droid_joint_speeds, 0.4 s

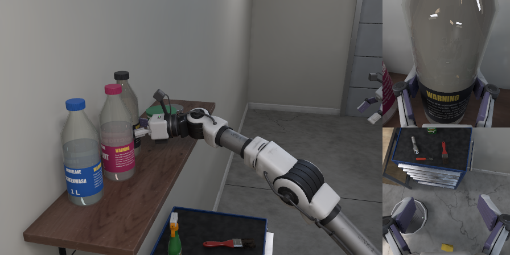R joints 167 10 77 25 -69 114, 584 -221 1557, 37 52 -77, 83 -56 3, 96. L joints 139 21 38 -85 -40 -112, 741 657 1646, 59 80 -10, 81 -59 0, 74. Torso joints 835. Camera -228 1028 2068, 79 -49 -38, -53 -85 0

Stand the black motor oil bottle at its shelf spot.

[0.00, 0.00, 0.00, 0.00, 0.00, 0.00, 0.00, -0.01, -0.01, -0.06, 0.07, -0.01, -0.09, 0.29, 0.000]
